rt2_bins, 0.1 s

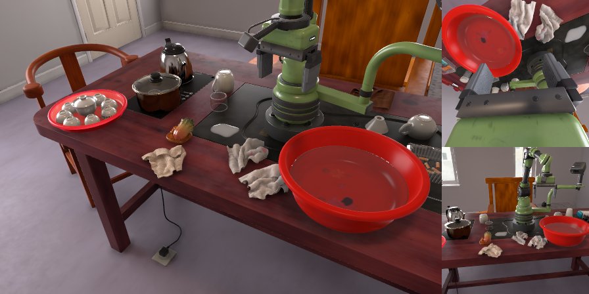R 248 122 297, 0 1 -100, 1 -100 -1, 94. Camera 784 471 593, -56 -57 -60, -69 72 -4

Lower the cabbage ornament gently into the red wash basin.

0 129 111 120 128 128 129 0
